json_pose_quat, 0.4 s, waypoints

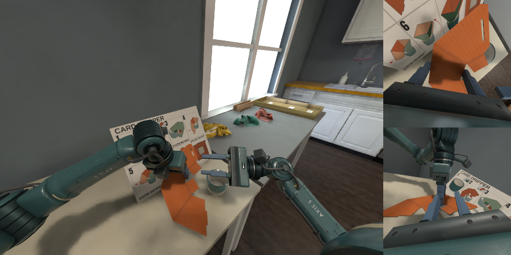R 390 -146 1001, 37 93 -2, 72 -28 63, 36. L 433 -54 942, 29 -26 -92, -47 -88 10, 77. Base. Camera 117 -25 1284, 85 -24 -46, -27 -96 0
{"right": {"position": [0.390, -0.146, 1.001], "rotation": [0.173, -0.423, -0.575, -0.679], "gripper": 0.036}, "left": {"position": [0.433, -0.054, 0.942], "rotation": [0.092, 0.953, -0.228, 0.176], "gripper": 0.077}, "base": [0.000, 0.000, 0.000]}

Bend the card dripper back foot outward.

{"right": {"position": [0.393, -0.104, 1.014], "rotation": [0.164, -0.426, -0.576, -0.678]}, "left": {"position": [0.442, -0.033, 0.993], "rotation": [0.159, 0.915, -0.215, 0.301], "gripper": 0.071}}
